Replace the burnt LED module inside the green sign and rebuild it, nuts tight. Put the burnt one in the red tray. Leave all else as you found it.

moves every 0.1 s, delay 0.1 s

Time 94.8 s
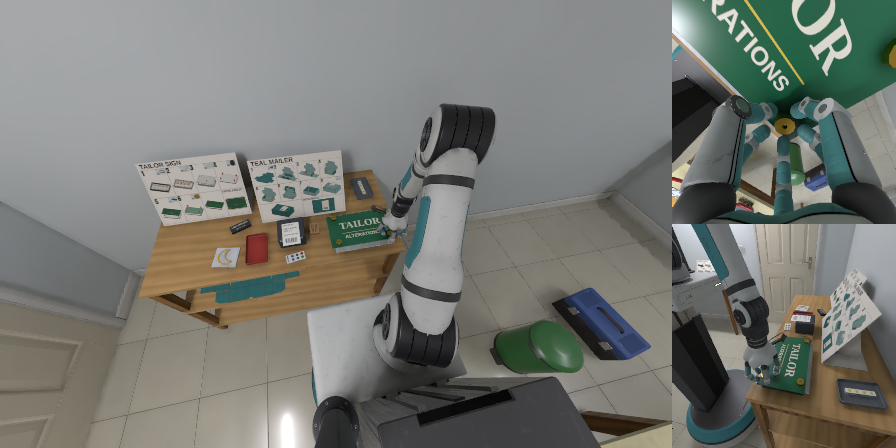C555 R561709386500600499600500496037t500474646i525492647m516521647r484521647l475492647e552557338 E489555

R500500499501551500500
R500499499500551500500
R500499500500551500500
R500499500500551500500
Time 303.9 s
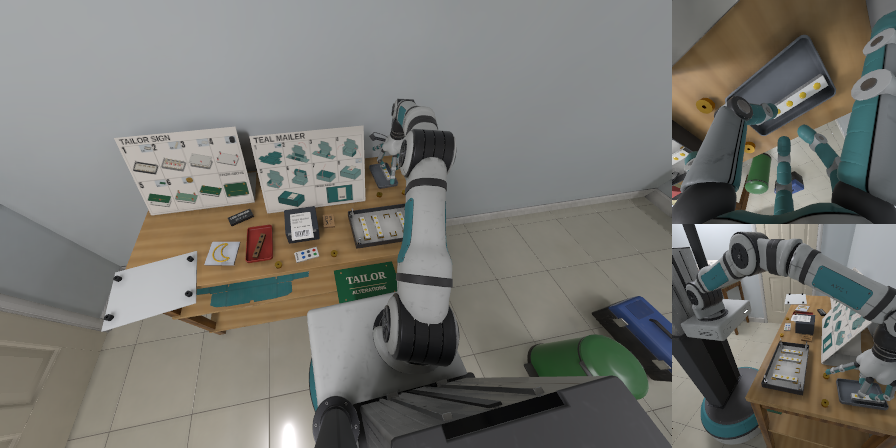C555 R561668449501600500597499522037t500474647i613464629m515521647r485521647l387463629e549577352 E489555

R498498510
R497500513500501501500
R497499512
R498499507
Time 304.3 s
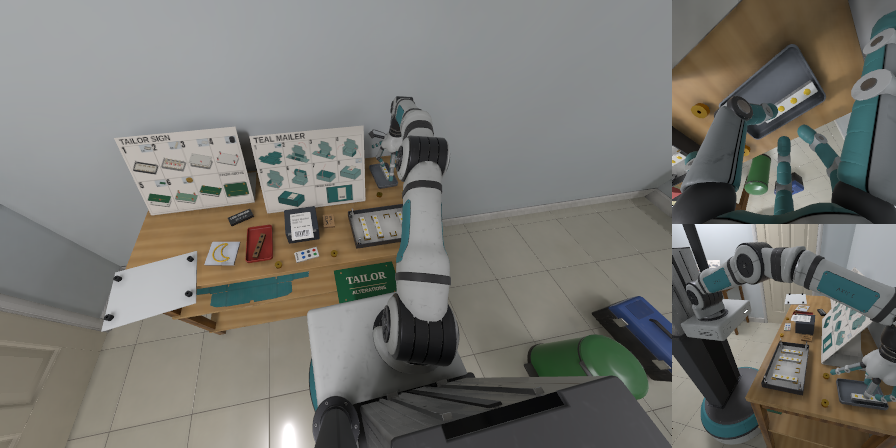C555 R560668454500600500598500522037t500474647i613464629m515521647r485521647l387463629e549582354 E489555

hold
hold
hold
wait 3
R499504498
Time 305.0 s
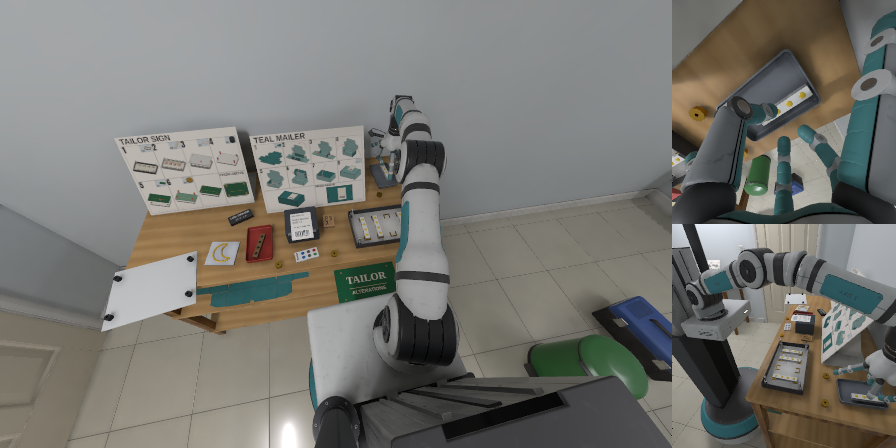C555 R560668455500600500598500522037t500474647i613464629m515521647r485521647l387463629e549586355 E489555

R497510498
R497518498
R497522499
R499519499
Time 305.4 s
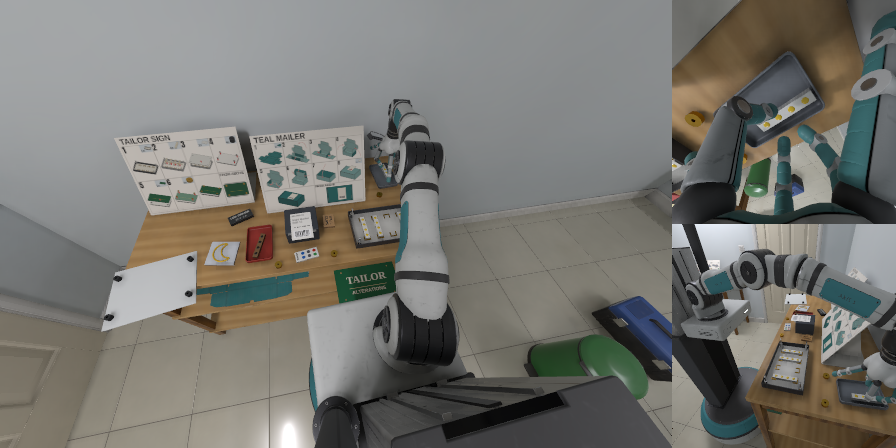C555 R559672455500600500598500522037t500474647i613464629m515521647r485521647l387463629e548587356 E489555

R500513499
R500508499
R500506499
hold
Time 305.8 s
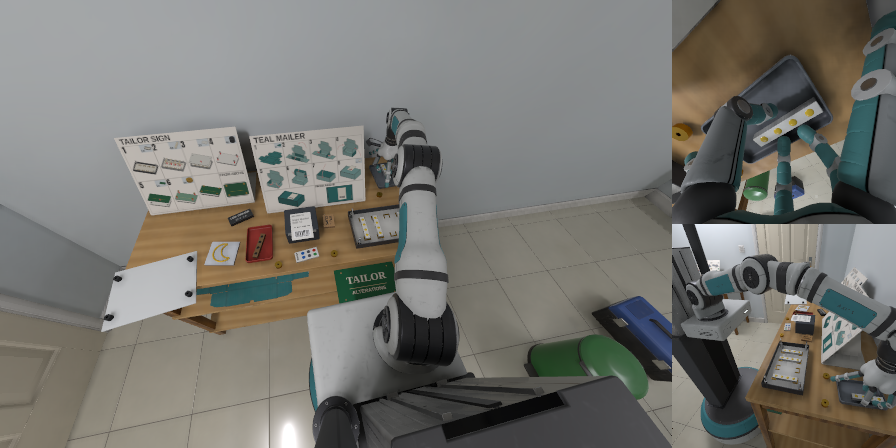C555 R558679455500600500598500522036t500474647i613464629m515521647r485521647l387463629e548590357 E489555

hold
hold
R500500498500499499500t500504500m498497500r502497500
Rt500505500m497496500r503496500
